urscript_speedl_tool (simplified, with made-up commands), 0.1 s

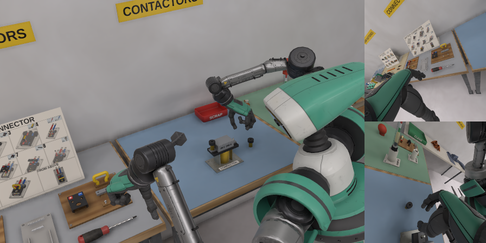R 168 770 1222, -1 100 0, 100 1 -4, 32, tips 15 23 124, 24 70 125, 6 71 126, -10 41 66, -22 39 60. L -165 595 627, 0 100 0, 81 0 -59, 96, tips 15 12 123, 23 -106 124, 6 -106 125, -10 -40 66, -21 -39 60. Base. Camera 896, -5 51 86, 100 9 0

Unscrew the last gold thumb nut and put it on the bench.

right: speedl(in_tool([-0.094, -0.072, -0.027, -0.01, 0.01, 1.87]), a=5)
right: rq_move(169)
right: set_thumb([0.000, 0.000, 0.000])
right: set_index([0.000, 0.000, 0.000])
right: set_middle([0.000, 0.000, 0.000])
right: set_ring([0.000, 0.000, 0.000])
right: set_little([0.000, 0.000, 0.000])
left: speedl(in_tool([0.000, 0.000, 0.000, 0.00, 0.00, 0.00]), a=5)
left: rq_move(0)
left: set_thumb([0.000, 0.000, 0.000])
left: set_index([0.000, 0.000, 0.000])
left: set_middle([0.000, 0.000, 0.000])
left: set_ring([0.000, 0.000, 0.000])
left: set_little([0.000, 0.000, 0.000])
set_base([0.000, 0.000, 0.00])
